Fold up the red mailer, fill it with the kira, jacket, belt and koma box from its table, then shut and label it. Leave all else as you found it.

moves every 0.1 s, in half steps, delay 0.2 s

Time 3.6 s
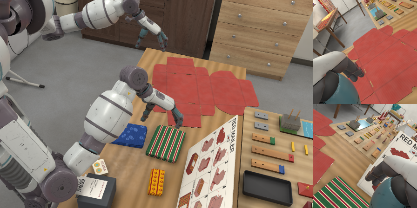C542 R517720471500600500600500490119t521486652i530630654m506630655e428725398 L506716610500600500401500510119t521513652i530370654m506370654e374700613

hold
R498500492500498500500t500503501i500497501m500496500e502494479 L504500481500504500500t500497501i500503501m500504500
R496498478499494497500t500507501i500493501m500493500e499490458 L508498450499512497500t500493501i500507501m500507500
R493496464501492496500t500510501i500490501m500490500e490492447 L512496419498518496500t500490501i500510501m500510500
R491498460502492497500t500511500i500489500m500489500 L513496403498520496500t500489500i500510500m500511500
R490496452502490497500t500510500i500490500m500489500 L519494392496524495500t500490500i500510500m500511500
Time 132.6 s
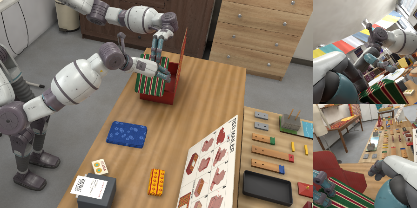C542 R503697522519575564594505466119t522472643i530643645m506644646e375712458 L511696552486571431514571569011t522463653i531432655m506432655e430695657

R474520460483548522500t500502501e512498511 L537498591503500499500
R476522461481548524500t500499500e520496514 L540516590506502499500
R474526460483546525500 L536542583507502500500
R477526460483546525500 L532558570507500500500
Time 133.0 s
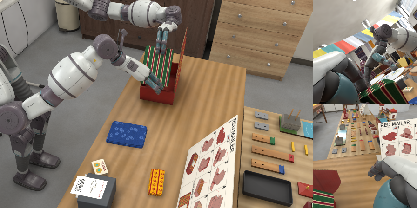C542 R498701512525584548577513437119t522474644i530643646m506643647e375712457 L517695568487572432514570570011t522463653i531432655m506432655e431691662

R476530461481546524500 L522580546e501500498
R478528465483544522500 L510588524e498510489
R482524473486532517500 L502570508e497512486
R490516483491520513500 L500540500e498508492
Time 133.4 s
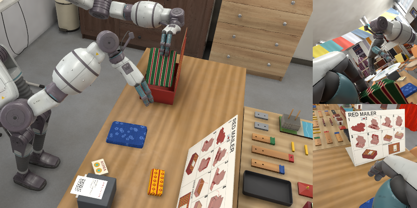C542 R493707503523592530550515415119t522473644i530643646m506643647e379711461 L523708581487574434514567572011t522463653i531432655m506432655e432688663

R493510488494514508500 L499518497e501502496
R494510491495512507500e511490498 L498518499
R496510492495510507500e512482486 L499518502
R502502504495508504500e529440440 L500518500
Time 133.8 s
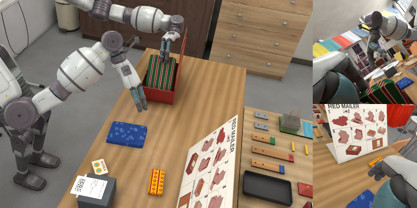C542 R491710499520596522535514408119t522473644i530643646m506643647e382710463 L523717581486574434515567573011t522463653i531432655m506432655e432690661

R502504504495508504500e541388390 L500520500
R492512480494514508500e541358373 L500516500
R482524466495522514500e534376407 L501520503501500498500
R481530468494526515500e540384435 L499528504503500499500
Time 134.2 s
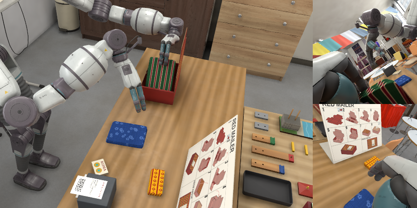C542 R491711499519597516529510405119t522473644i530643646m506643647e387699452 L523721581487574434515567573011t522463653i531432655m506432655e432691659

R484530474491530516500e549382456 L502530508503500499500t505471490i498520491
R484542467488536518500e556378471 L503534514506500499500
R483562461487540523500e556392492 L505542518511500498500
R484584463488536521500e549424510 L505548518517500497500
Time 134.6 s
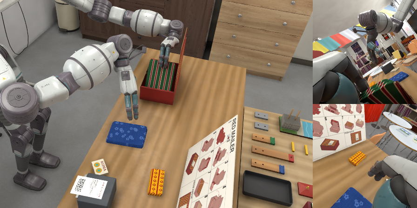C542 R486718492512599508508507401119t522473644i530643646m506643647e395674437 L523726583487575435515566574011t522464653i530433655m506432654e432692658

R489592473491526516500e540454520 L506544516518500495500
R493584485496514509500e522488520 L503546514519500496500
R499560494498506503500e510508514 L502546511521500497500
R503528499 L501534503t501467489i500519492
